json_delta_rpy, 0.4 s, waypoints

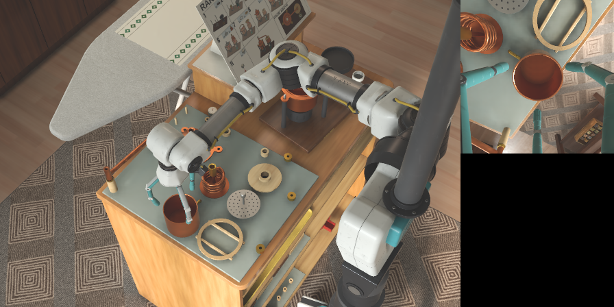R 545 67 118, 0 0 -100, -4 100 0, 110, tips 0 -62 200, 53 31 200, -53 31 200. Base. Camera -146 678 1615, 37 -45 -81, -81 -58 -4

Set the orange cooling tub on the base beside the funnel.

{"arm": {"position": {"x": -1.1, "y": -0.1, "z": -33.8}, "thumb": {"thumb_x": 0.0, "thumb_y": -0.2, "thumb_z": 0.0}, "index": {"index_x": 0.1, "index_y": 0.3, "index_z": -0.1}, "middle": {"middle_x": 0.3, "middle_y": 0.0, "middle_z": 0.0}}, "base": {"forward": 0.1, "left": -0.1, "turn_left": 0.0}}
